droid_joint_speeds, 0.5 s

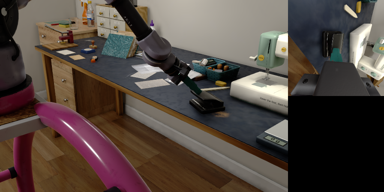R joints 55 71 -34 96 12 -17 -42, 265 -827 75, -25 -67 -70, -25 -66 71, 0. Camera -449 32 510, 71 -59 -38, -64 -77 0

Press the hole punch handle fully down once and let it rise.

[-0.01, 0.07, 0.00, -0.03, 0.03, -0.01, 0.02, 0.99]
